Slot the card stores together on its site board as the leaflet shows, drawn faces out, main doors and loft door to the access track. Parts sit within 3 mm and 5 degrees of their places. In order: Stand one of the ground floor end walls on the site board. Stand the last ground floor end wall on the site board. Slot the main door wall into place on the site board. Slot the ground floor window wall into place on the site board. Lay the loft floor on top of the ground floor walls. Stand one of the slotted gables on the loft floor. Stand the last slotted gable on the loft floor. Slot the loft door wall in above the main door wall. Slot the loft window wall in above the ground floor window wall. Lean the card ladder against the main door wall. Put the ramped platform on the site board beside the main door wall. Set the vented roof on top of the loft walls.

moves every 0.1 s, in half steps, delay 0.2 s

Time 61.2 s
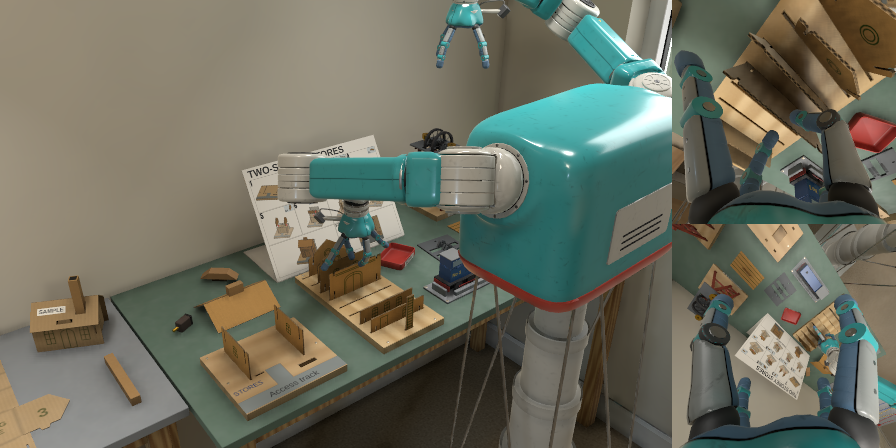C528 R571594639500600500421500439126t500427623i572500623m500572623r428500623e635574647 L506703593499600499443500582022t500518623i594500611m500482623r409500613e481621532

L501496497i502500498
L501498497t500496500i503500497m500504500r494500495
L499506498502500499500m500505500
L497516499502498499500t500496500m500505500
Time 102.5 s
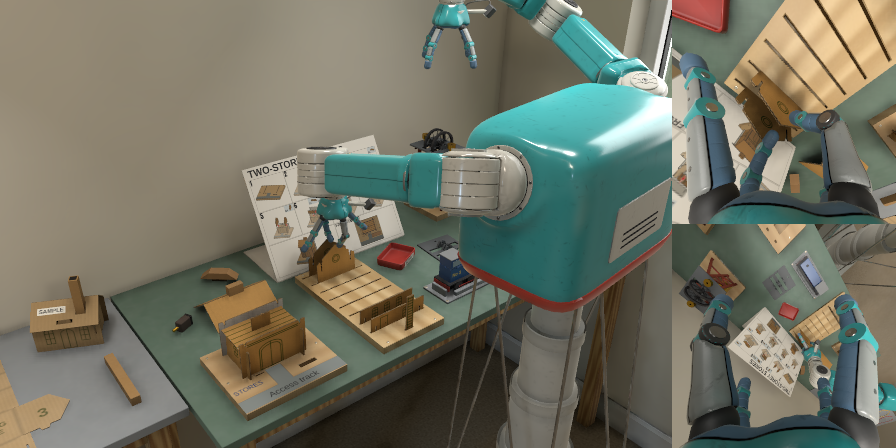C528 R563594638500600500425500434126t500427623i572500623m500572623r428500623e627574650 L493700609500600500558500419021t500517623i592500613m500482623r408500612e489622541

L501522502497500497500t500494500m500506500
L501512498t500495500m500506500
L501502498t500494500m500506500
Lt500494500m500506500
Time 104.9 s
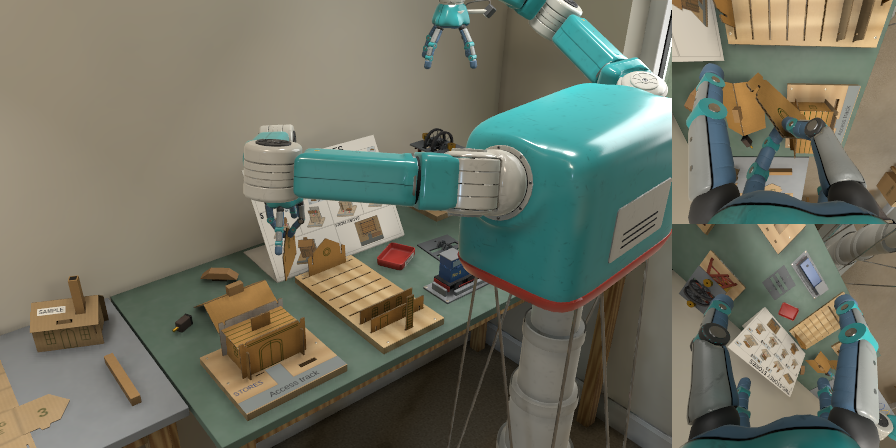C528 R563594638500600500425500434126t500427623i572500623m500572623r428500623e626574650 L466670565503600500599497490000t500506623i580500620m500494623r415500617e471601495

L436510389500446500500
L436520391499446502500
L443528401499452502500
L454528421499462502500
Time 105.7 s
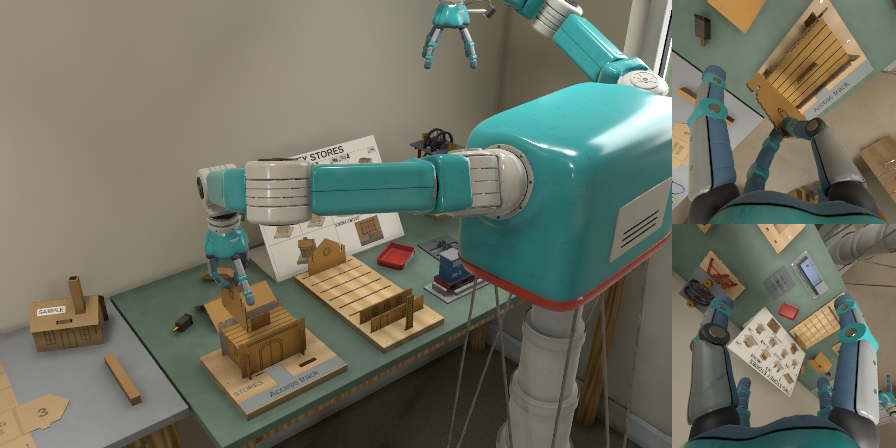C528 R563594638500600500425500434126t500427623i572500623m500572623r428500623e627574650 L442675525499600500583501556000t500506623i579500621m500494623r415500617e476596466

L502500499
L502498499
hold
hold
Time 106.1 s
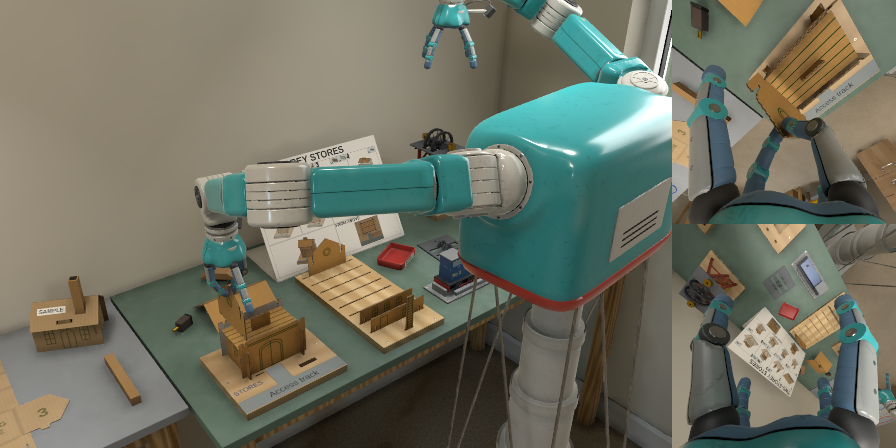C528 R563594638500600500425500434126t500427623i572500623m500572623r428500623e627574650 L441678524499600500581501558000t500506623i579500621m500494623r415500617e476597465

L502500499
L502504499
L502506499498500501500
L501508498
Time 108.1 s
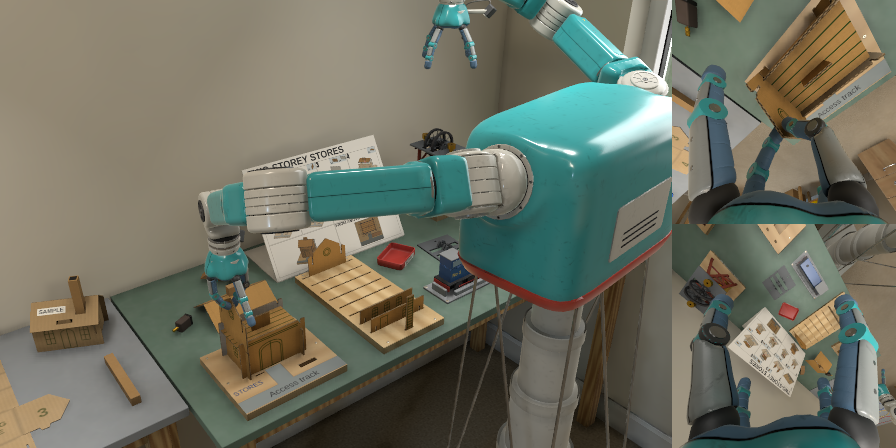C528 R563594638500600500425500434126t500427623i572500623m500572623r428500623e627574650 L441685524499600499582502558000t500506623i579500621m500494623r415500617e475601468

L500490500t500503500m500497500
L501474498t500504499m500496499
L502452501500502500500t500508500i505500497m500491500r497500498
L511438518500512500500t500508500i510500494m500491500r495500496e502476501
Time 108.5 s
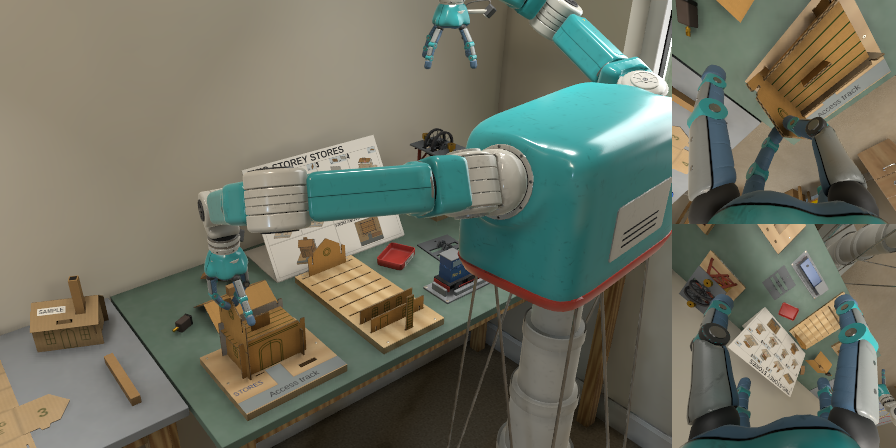C528 R563594638500600500425500434126t500427623i572500623m500572623r428500623e627574650 L441685524499600499582502558002t500508623i579500621m500493623r415500617e475601468

L521436540499526498500i511500493e498474517
L537456571499540498500t500503500i510500493e489492538
L551482598500548500500i508500494r491500493
L557496613500550500500i507500495
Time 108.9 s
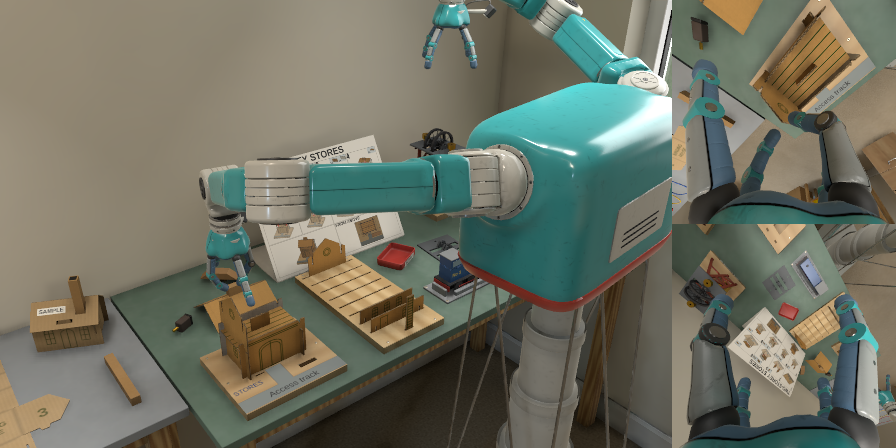C528 R563594638500600500425500434126t500427623i572500623m500572623r428500623e627574650 L443674528499600499587501550018t500516623i587500616m500484623r413500616e475596468

L557498615500548500500m500499500
L559496615500550500500i502500498r497500497
L559498613502550499500i502500498r498500498
L556498611502548499500r498500498e502512601
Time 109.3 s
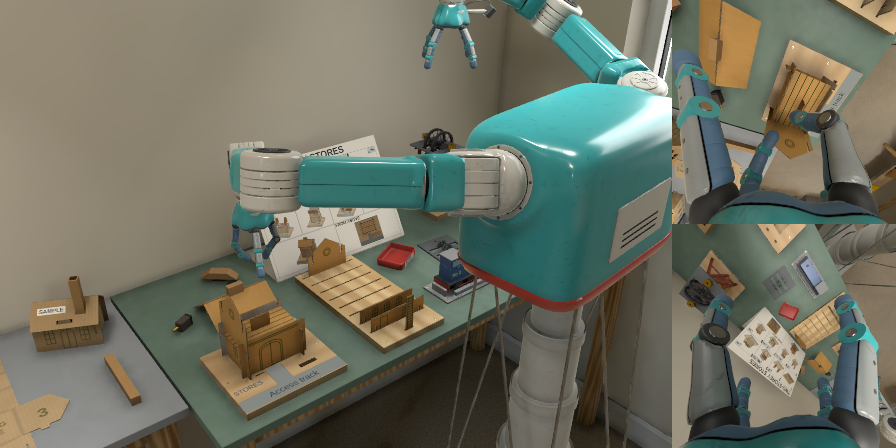C528 R563594638500600500425500434126t500427623i572500623m500572623r428500623e627574650 L454672551499600499599501517021t500517623i595500610m500483623r406500611e471599483

L558500611500548500500r498500498
L558508611500550500500
L558522609502552499500r497500497
L554536604502552499500
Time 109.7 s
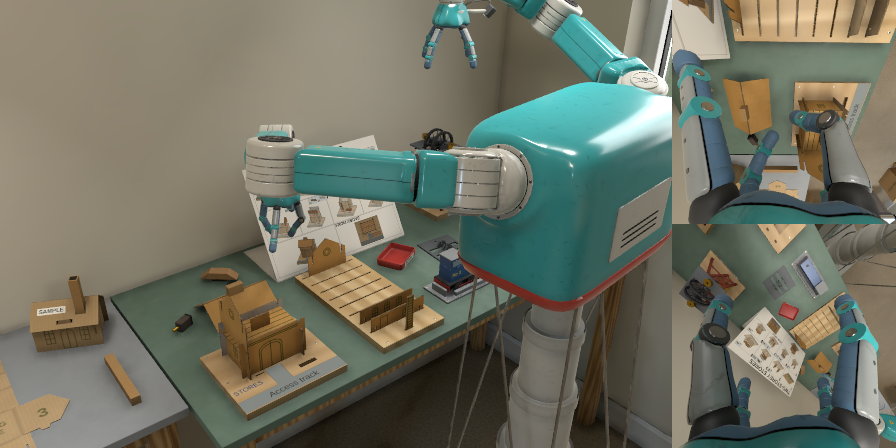C528 R563594638500600500425500434126t500427623i572500623m500572623r428500623e627574650 L466672575500600499598500480022t500517623i594500610m500482623r406500611e472602505

L551550600500552500500r497500497
L550564594500550500500
L548570589502548499500r497500497
L541564576502544501500
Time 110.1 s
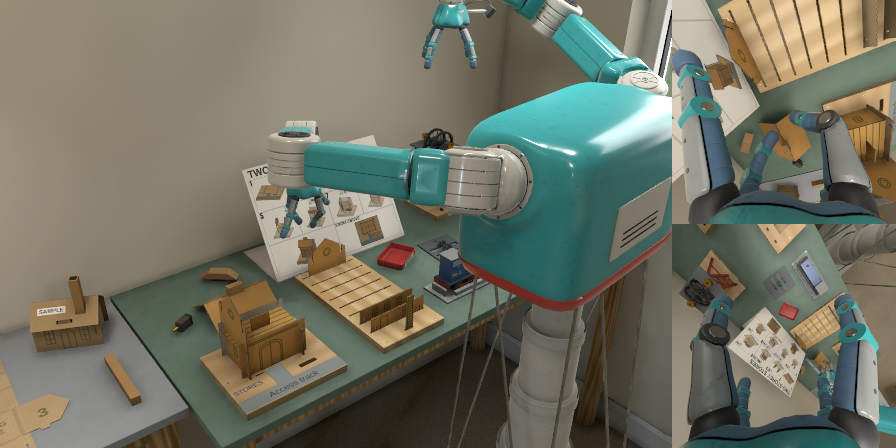C528 R563594638500600500425500434126t500427623i572500623m500572623r428500623e627574650 L478680598500600499583499445022t500517623i594500610m500482623r407500611e479610528

L533556564502536501500
L520542538501522502500
L508532516500510500500
L501518502
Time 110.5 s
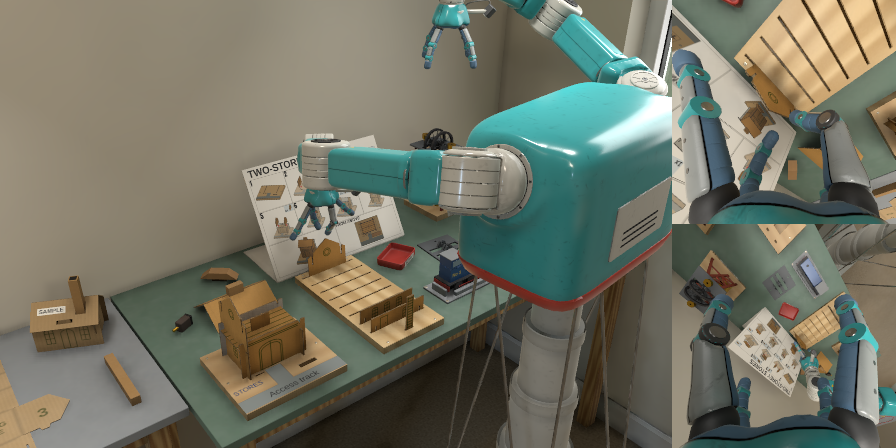C528 R563594638500600500425500434126t500427623i572500623m500572623r428500623e627574650 L487694615500600499562499421022t500517623i594500610m500482623r408500612e493621546

L500508500
hold
hold
L501496498
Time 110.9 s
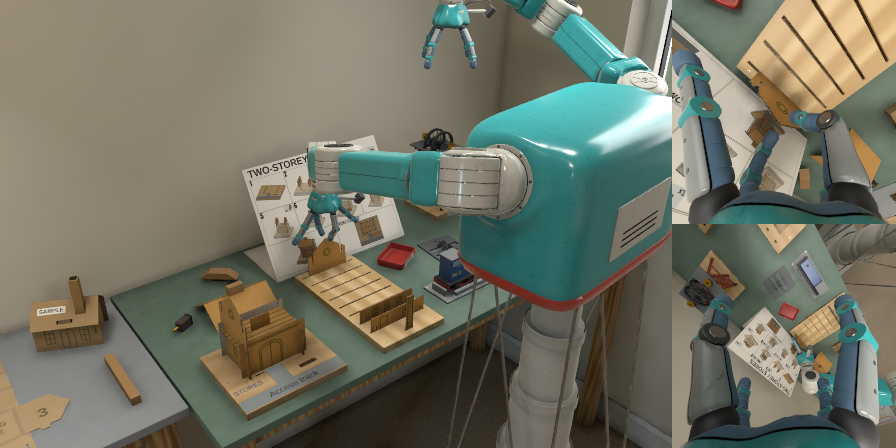C528 R563594638500600500425500434126t500427623i572500623m500572623r428500623e627574650 L487700617501600499558499419022t500517623i594500610m500482623r408500612e498624550

hold
hold
L497508505495500497500t500496500i502500498m500504500
L494518508492500494500
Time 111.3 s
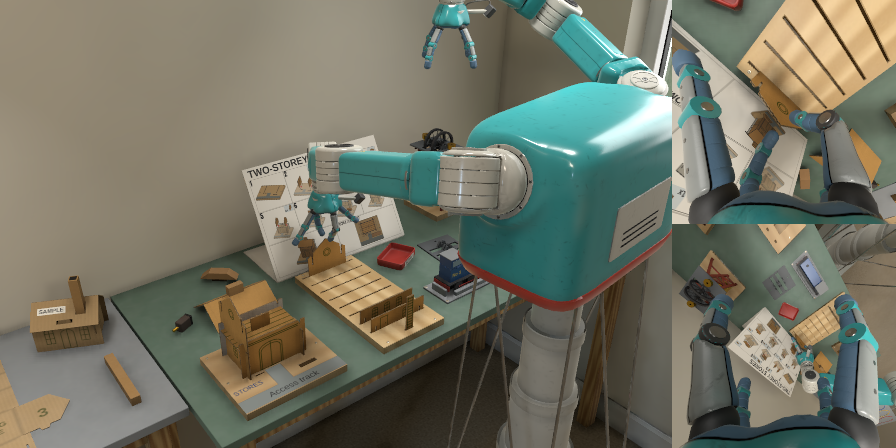C528 R563594638500600500425500434126t500427623i572500623m500572623r428500623e627574650 L488700617500600499558499419022t500517623i594500610m500482623r408500612e498624550

L499524504t500495500m500505500
L500520500498500499500t500495500m500505500
L499512496t500495500m500505500
Lt500495500m500505500
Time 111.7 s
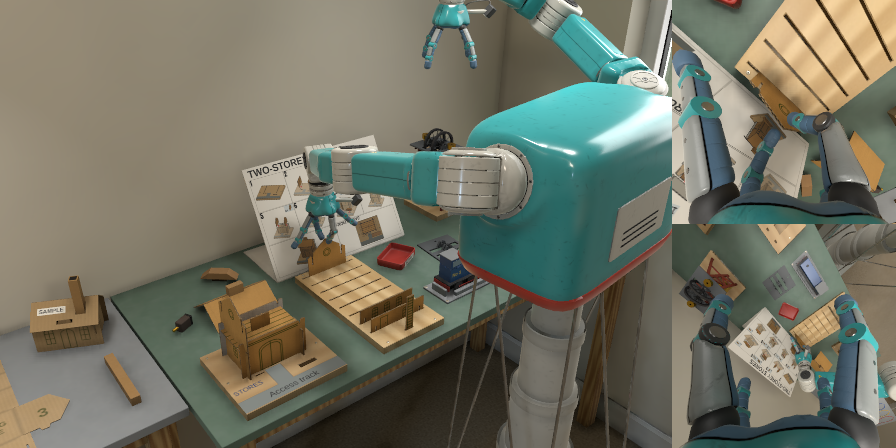C528 R563594638500600500425500434126t500427623i572500623m500572623r428500623e627574650 L487703618504600495558494419015t500513623i594500610m500485623r408500612e506628555

Lt500495500m500505500
Lt500495500m500505500
Lt500498500m500506500
Lm500502499
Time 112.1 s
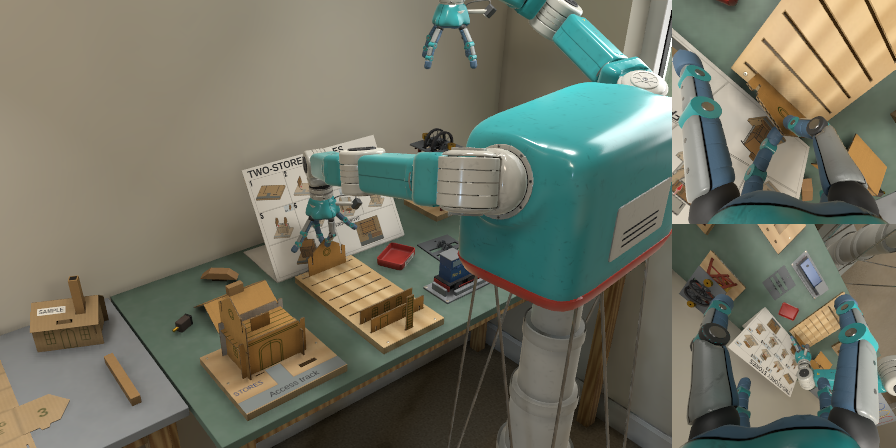C528 R563594638500600500425500434126t500427623i572500623m500572623r428500623e627574650 L487705618504600494558493419004t500508623i594500610m500491623r408500612e510629557

Lt500495497i501500499m500507496r497500497
Lt500491494i499500501m500511492r499500500
L502494499t500490494i496500504m500513492r503500502
L501474498i494500505m500512492r505500503
L498452494500496500500i494500505r505500504
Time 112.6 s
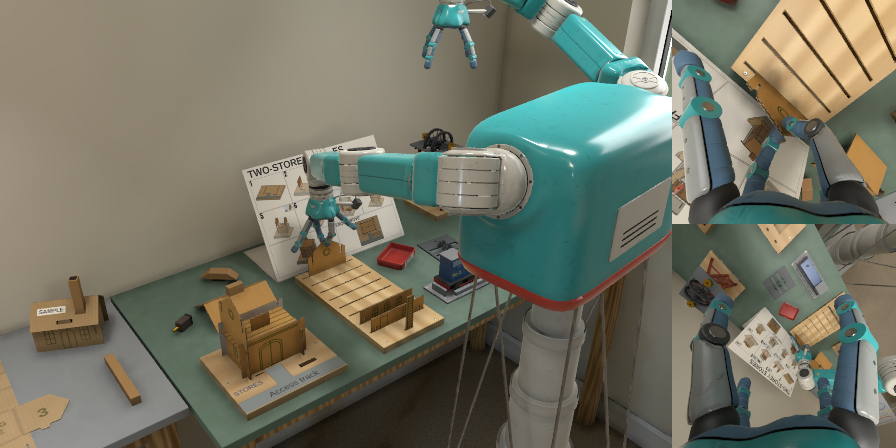C528 R563594638500600500425500434126t500427623i572500623m500572623r428500623e627574650 L487705618504600494558493419000t500506623i593500611m500494623r408500612e510629557

L488456470501480502500i495500504r506500504
L479468445502464501500r506500504
L472478427502454499500
L466484412502442499500t500491495i498500501r505500503
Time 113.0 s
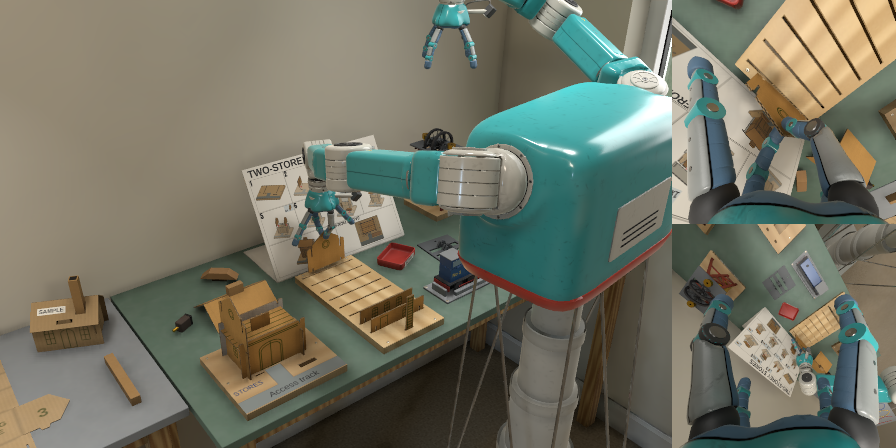C528 R563594638500600500425500434126t500427623i572500623m500572623r428500623e627574650 L486699616503600495563494422000t500506623i587500616m500494623r413500616e500624551

L464490402502434501500
L467488405502438501500
L473486422500448500500
L481488445500462500500
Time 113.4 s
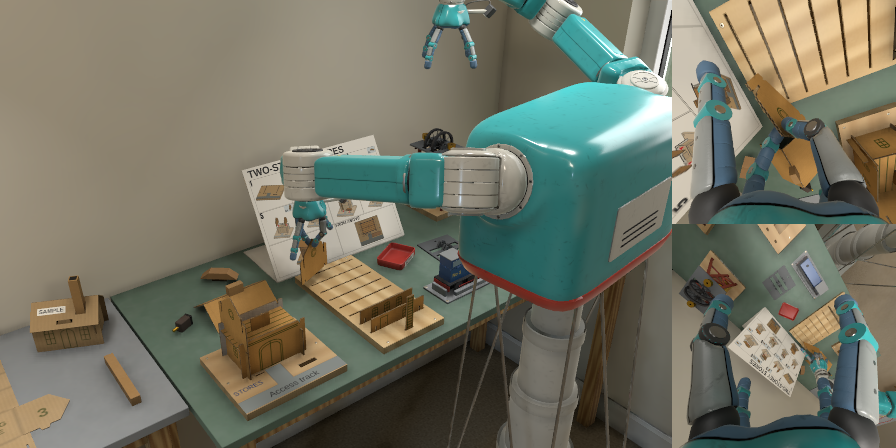C528 R563594638500600500425500434126t500427623i572500623m500572623r428500623e627574651 L478696598503600498589497454000t500505623i583500619m500494623r419500619e481619531

L487490466500476500500
L493492483500488500500
hold
Lr502500501
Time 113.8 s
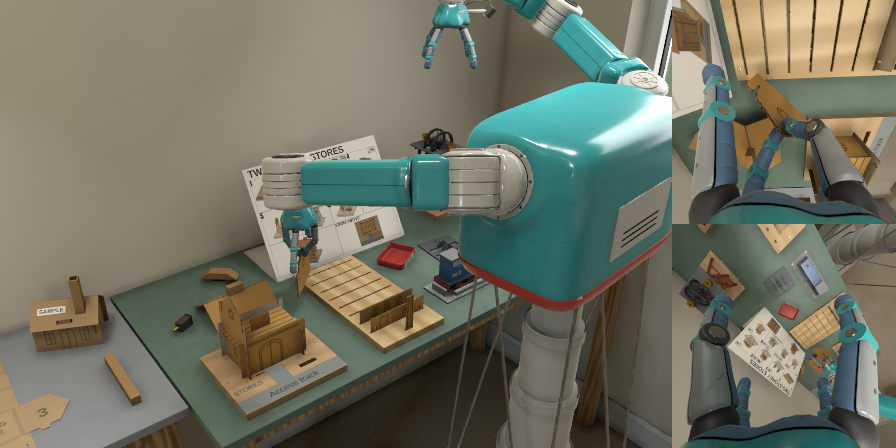C528 R563594638500600500425500434126t500427623i572500623m500572623r428500623e627574650 L473693586502600500598498482000t500505623i581500620m500494623r420500620e475616517

hold
B498500500
B489500500
B476500500
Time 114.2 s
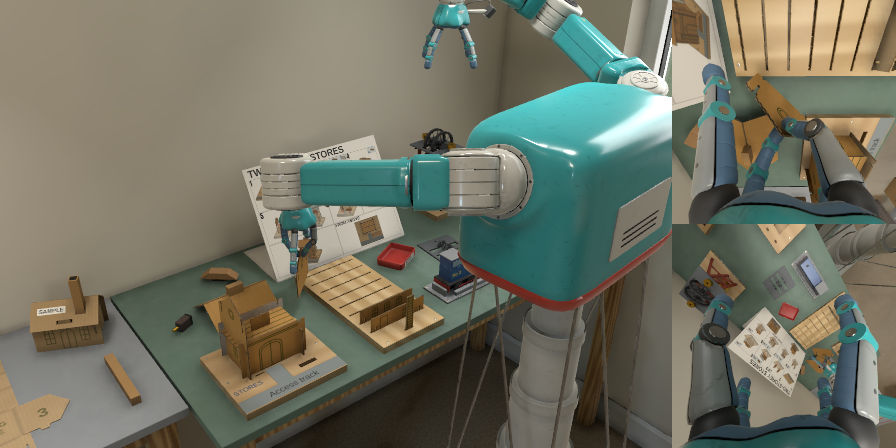C528 R563594638500600500425500434126t500427623i572500623m500572623r428500623e627574650 L473693585503600500599497484000t500505623i580500620m500494623r421500621e475616517

B469500500
B472500500
B485500500
hold
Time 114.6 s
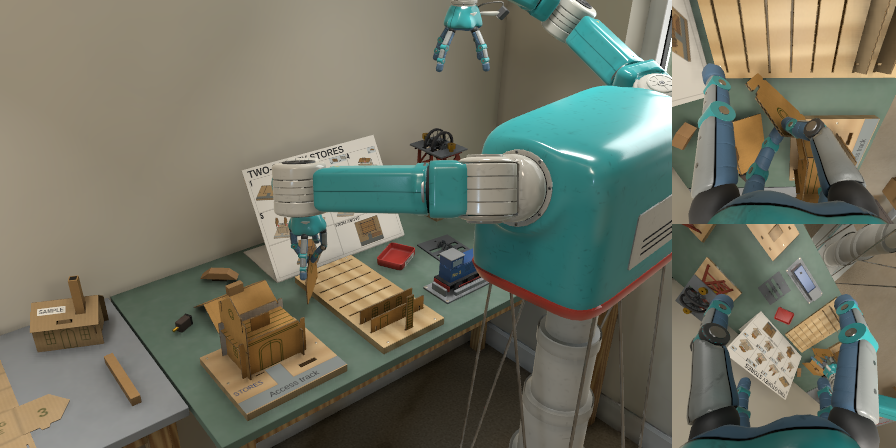C528 R570594630500600500425500434126t500427623i572500623m500572623r428500623e632574644 L480693577502600500599498483000t500505623i580500620m500494623r421500621e481616510

hold
hold
hold
hold
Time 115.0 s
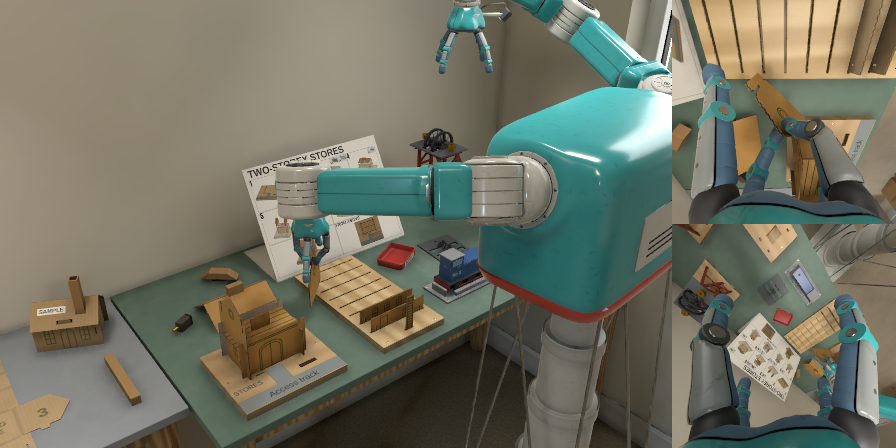C528 R570595630500600499425500434126t500427623i572500623m500572623r428500623e635574641 L481694577503600499599497483000t500505623i580500620m500494623r421500621e483616508

hold
hold
hold
hold
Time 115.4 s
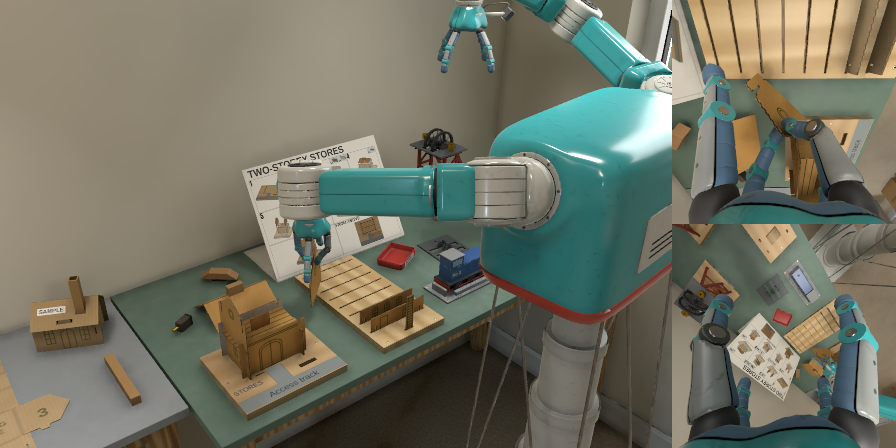C528 R571594629500600500425500434126t500427623i572500623m500572623r428500623e635574641 L481693576503600500599497483000t500505623i580500620m500494623r421500621e483616507

L495478481500486500500
L486458462501472502500
L476436440501456502500
L471424423501444502500
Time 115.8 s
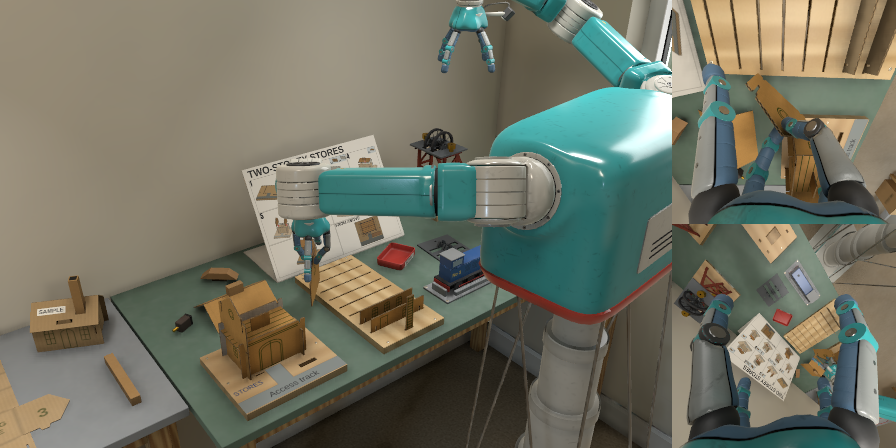C528 R571594629500600500425500434126t500427623i572500623m500572623r428500623e635574641 L480691573502600500599498490000t500505623i580500620m500494623r421500621e483615506

L466424410499436502500
L464438402499436502500
L465464406498442501500
L470488417498452501500
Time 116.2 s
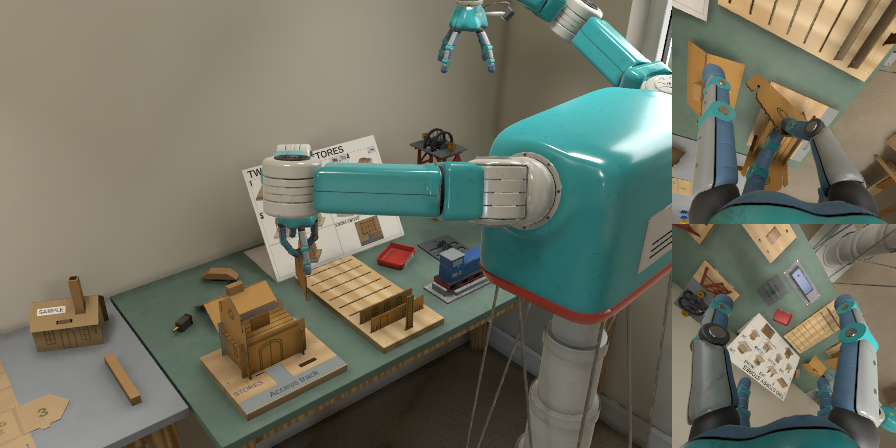C528 R571594629500600500425500434126t500427623i572500623m500572623r428500623e635574641 L473676557500600500595500531000t500505623i580500620m500494623r421500621e479605489

L480506447498470501500
L492514477500488500500
L498514494
L499506498
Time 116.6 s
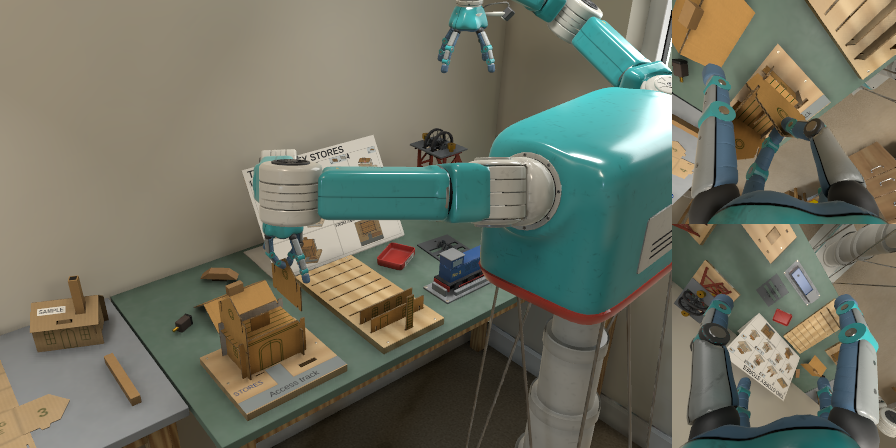C528 R571594629500600500425500434126t500427623i572500623m500572623r428500623e635574641 L468674543499600500582501557000t500505623i580500620m500494623r421500621e479601474

hold
hold
hold
hold
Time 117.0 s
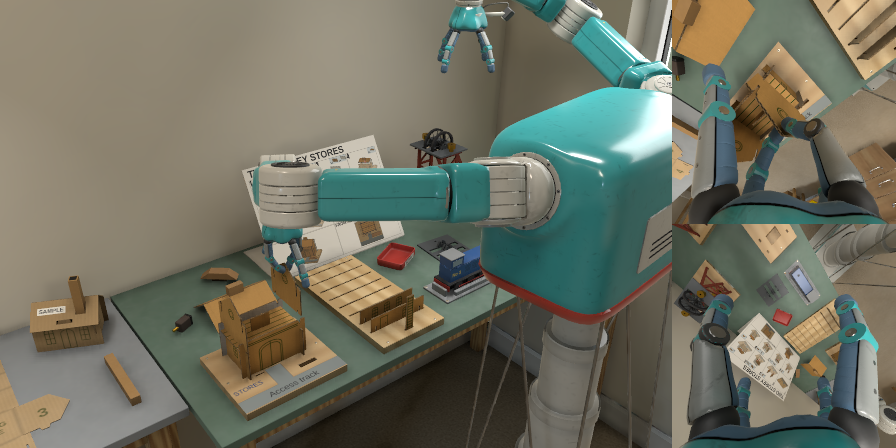C528 R571594629500600500425500434126t500427623i572500623m500572623r428500623e635574641 L468676542499600500582501558000t500505623i581500620m500494623r421500621e479602474

L502500499
L502504499500498500500
L500508500
L500508500
L502508499
L501508498
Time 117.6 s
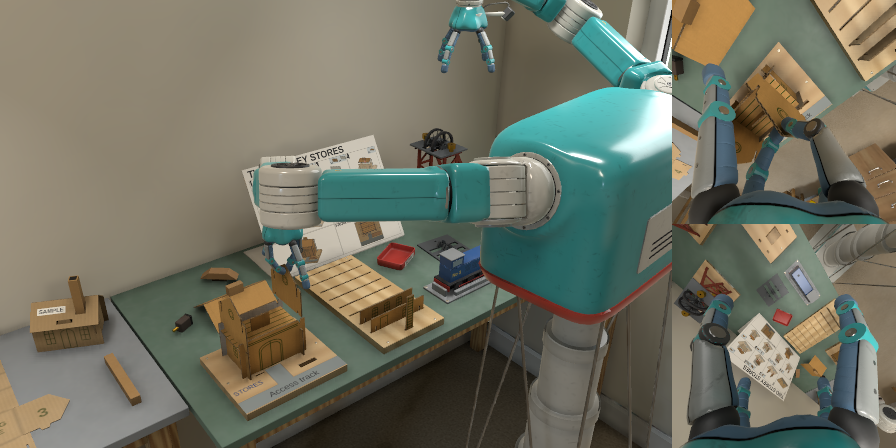C528 R571594629500600500425500434126t500427623i572500623m500572623r428500623e635574641 L468677542499600500581501558000t500505623i581500620m500494623r421500621e479602474

L501508498
L502508499
L502508499
L500506500
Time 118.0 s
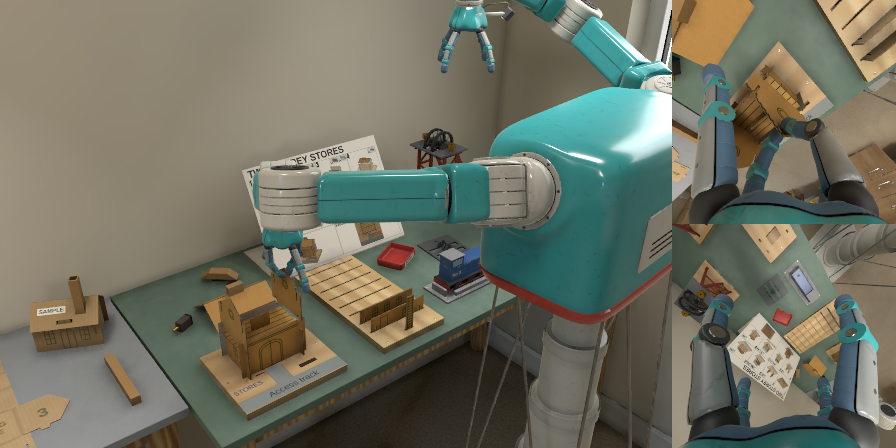C528 R571594629500600500425500434126t500427623i572500623m500572623r428500623e635574641 L468680542499600500581501558000t500505623i581500620m500494623r421500621e479603475

L500506500
L501508498
L501508498
L501508498
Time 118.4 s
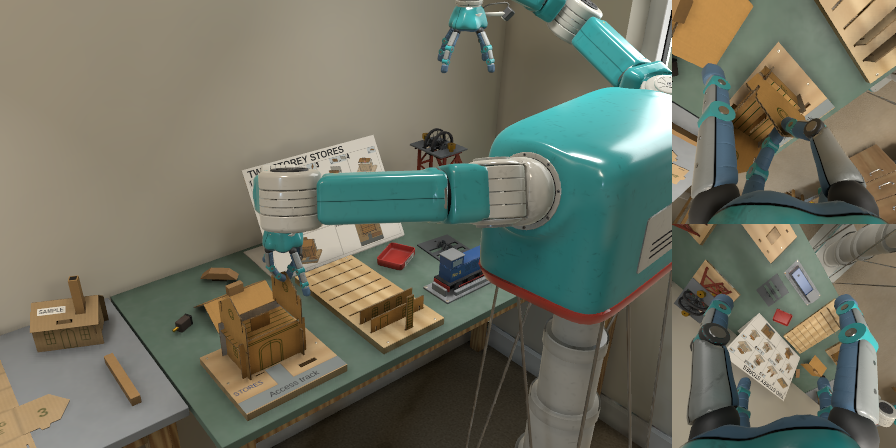C528 R571594629500600500425500434126t500427623i572500623m500572623r428500623e635574641 L468682543499600500581501558000t500505623i581500620m500494623r421500621e479604475

L500508500
L500508500
L502506499
hold
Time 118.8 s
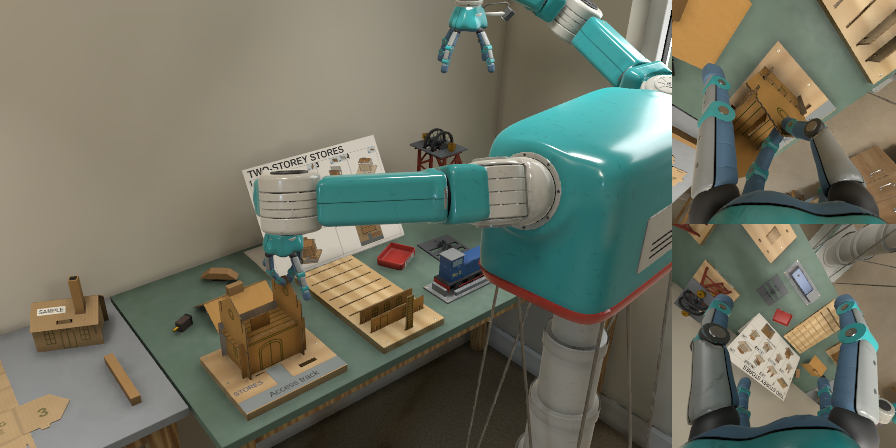C528 R571594629500600500425500434126t500427623i572500623m500572623r428500623e635574641 L468684542499600500581501558000t500505623i581500620m500494623r421500621e479606476

hold
hold
L501498498t500493496i503500498m500509495
Lt500498499i501500499m500503499
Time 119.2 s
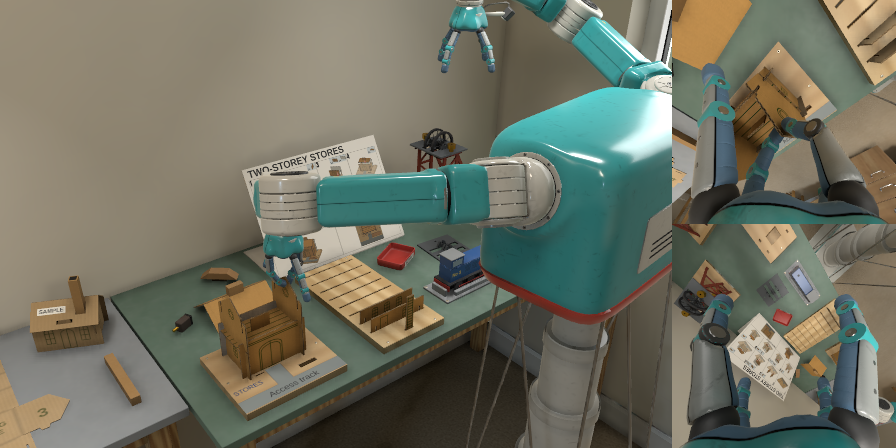C528 R571594629500600500425500434126t500427623i572500623m500572623r428500623e635574641 L468685543499600500581501558000t500505623i581500620m500494622r421500621e479606476

L501496498t500501500i501500500m500499500
L502492499t500502500m500498500
L502472499t500503500m500497500
L495450495t500504500m500496500
L469444475t500510500i508500495m500491500r491500495
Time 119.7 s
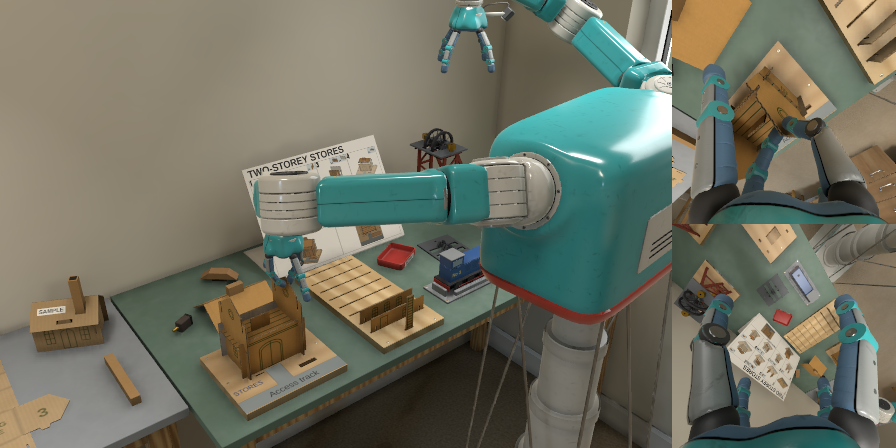C528 R571594629500600500425500434126t500427623i572500623m500572623r428500623e635574641 L468685542499600500581501558002t500507623i580500620m500492623r421500621e479606476

L438450454500498500500i509500494r487500492
L411464438502494499500r487500491e507478465
L395476430505486503500i506500496e509484463
L387486431509470510500i504500496r494500495e508492467
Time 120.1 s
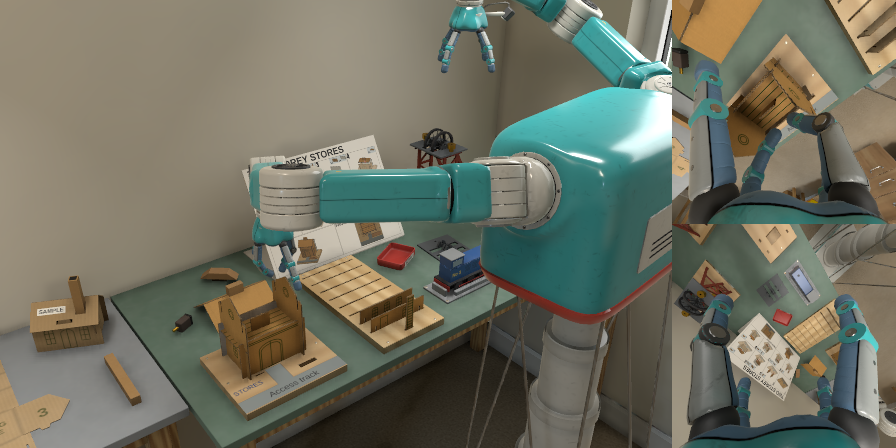C528 R571594629500600500425500434126t500427623i572500623m500572623r428500623e635574641 L461675538499600500581501559016t500515623i586500617m500486623r415500617e480601471

L386494435512454515500r494500495
L386510443516438521500i504500497
L390530452515426527500i504500497
L405562467513422532500
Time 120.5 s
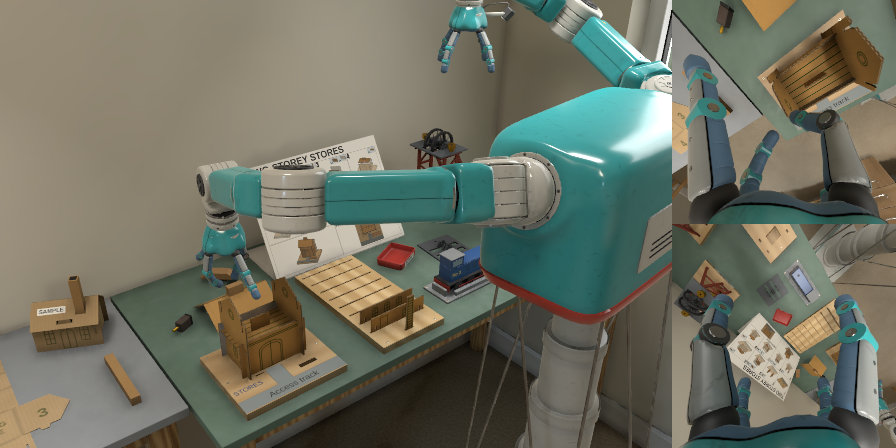C528 R571594629500600500425500434126t500427623i572500623m500572623r428500623e635574641 L437672524493600505567501574022t500517623i590500614m500483623r407500611e481599464

L425588482511424532500i503500497
L445600496505434528500i503500497
L461594502502446524500i503500497
L483570507500466516500
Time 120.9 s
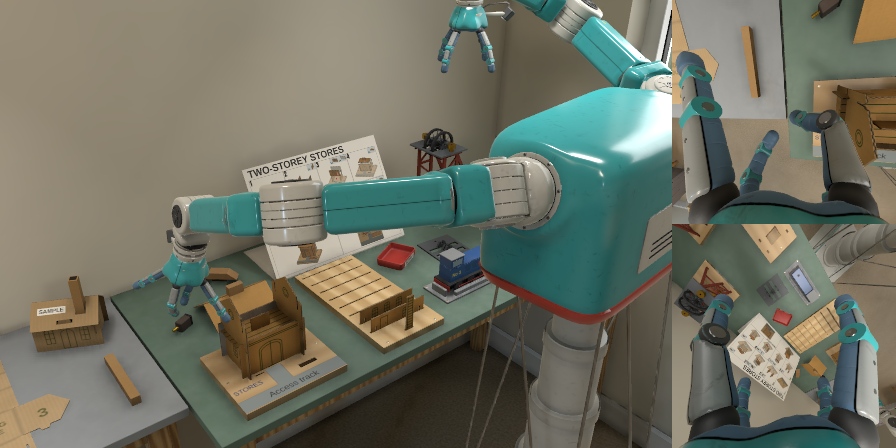C528 R571594629500600500425500434126t500427623i572500623m500572623r428500623e635574641 L416684516469595504518502598022t500518623i593500611m500483623r404500609e480606466

L500544506i503500497
L505522503501496502500
L504508501
Li506500495
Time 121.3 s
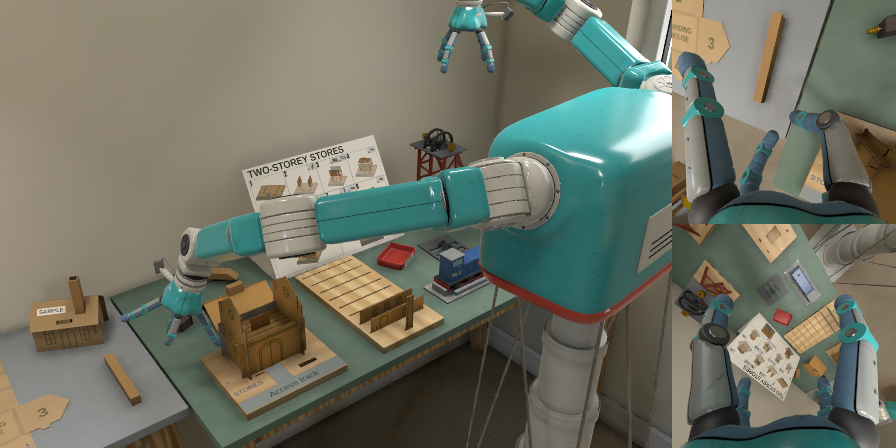C528 R571594629500600500425500434126t500427623i572500623m500572623r428500623e635574641 L411698516459591495491501600022t500518623i592500612m500483623r404500609e480616475

L502498501
Li503500497
Li502500498
hold
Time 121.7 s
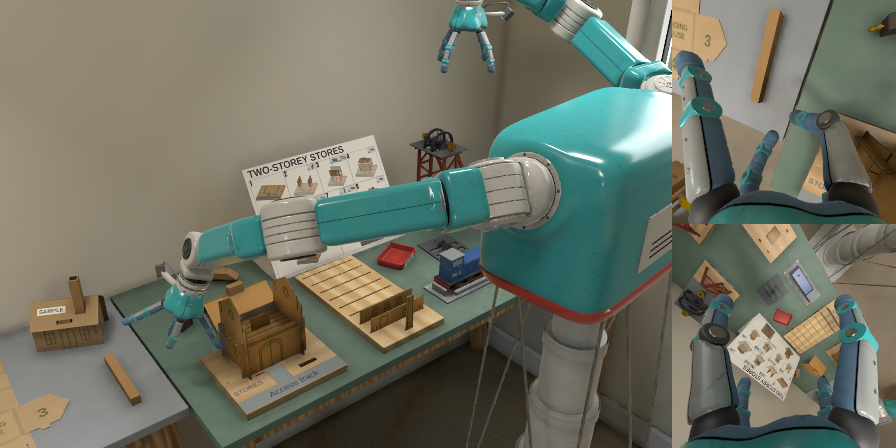C528 R571594629500600500425500434126t500427623i572500623m500572623r428500623e635574641 L411701517458591495490501600022t500518623i595500610m500483623r404500609e480617476

L504496501i503500497
L509496502
L511496503
L509496504499500502500
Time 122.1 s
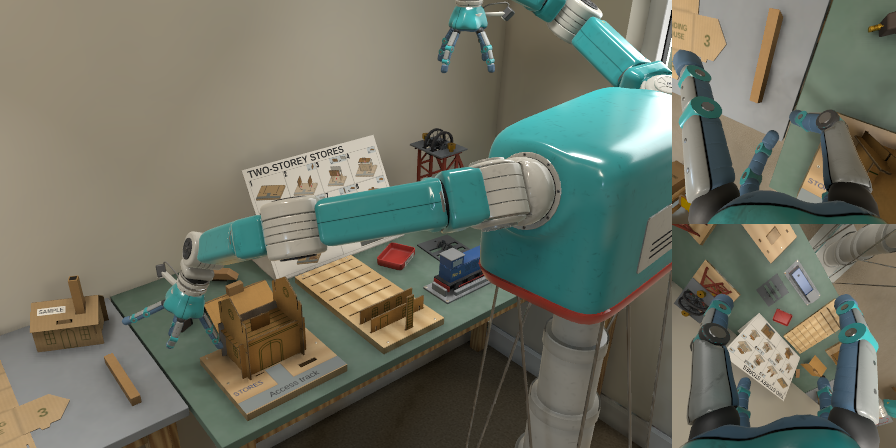C528 R571594629500600500425500434126t500427623i572500623m500572623r428500623e635574641 L411701517458591495490501600022t500518623i594500610m500483623r404500609e480617476

L509496504
L509496504
L509496504
L509498504
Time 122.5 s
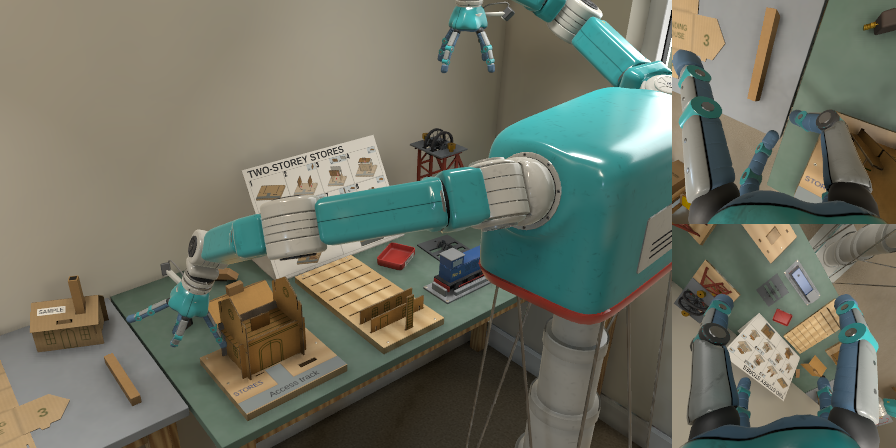C528 R571594629500600500425500434126t500427623i572500623m500572623r428500623e635574641 L413701518457590494490502600022t500518623i594500610m500483623r404500609e480616475

L509498502
L507498502
L507496502
hold
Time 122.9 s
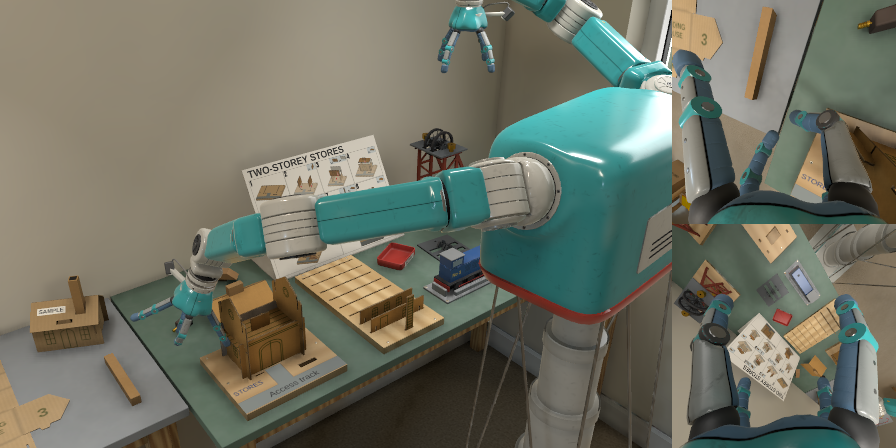C528 R571594629500600500425500434126t500427623i572500623m500572623r428500623e635574641 L415701519457590494490502600022t500518623i594500610m500483623r404500609e480616475

hold
hold
L502498499502502499500
hold
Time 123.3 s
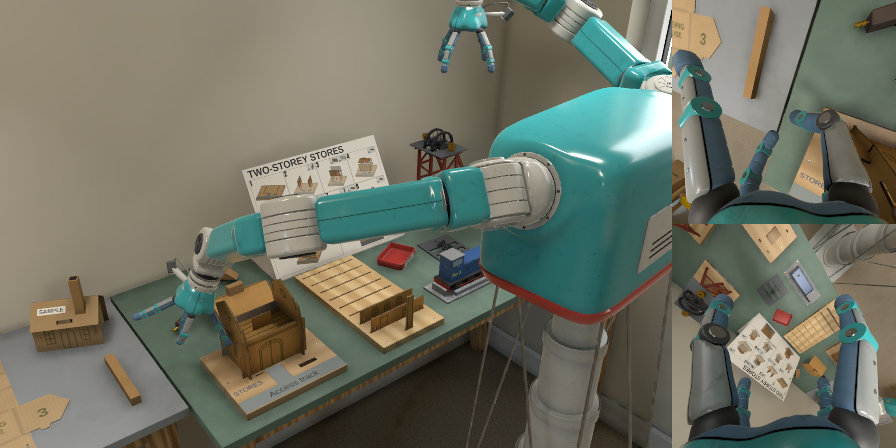C528 R571594629500600500425500434126t500427623i572500623m500572623r428500623e635574641 L416700519457590494490502600022t500518623i594500610m500483623r404500609e480616475

hold
hold
L484480488501504498500
L471458477502514493500
L476432479505536486500
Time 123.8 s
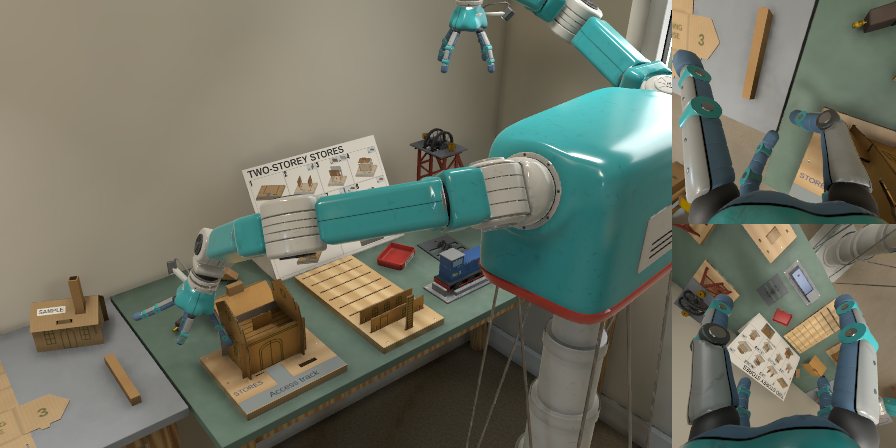C528 R571594629500600500425500434126t500427623i572500623m500572623r428500623e635574641 L416701519458590495491501600022t500518623i594500610m500483623r404500609e480616475

L491416490505556478500
L507408496503568470500
L523414502500578467500
L548436510495584466500
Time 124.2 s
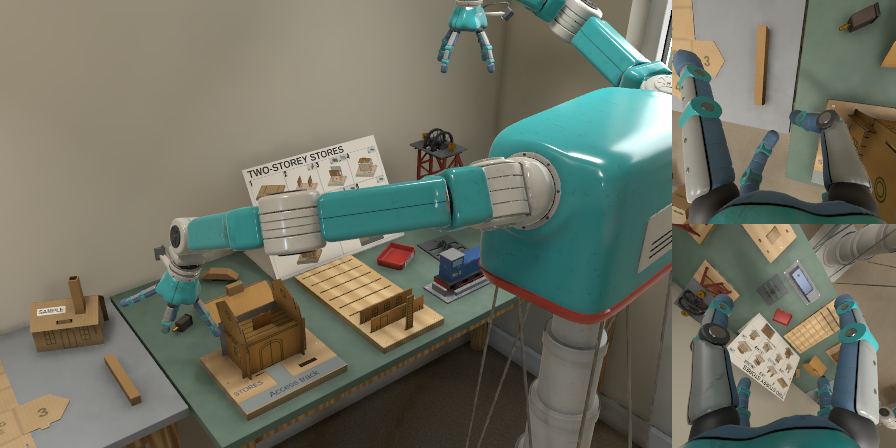C528 R571594629500600500425500434126t500427623i572500623m500572623r428500623e635574641 L411689516467594506515498599022t500518623i594500610m500482623r404500609e480610469

L579462517491584465500
L596484520489570472500
L601494521491550482500
L578504513494528491500
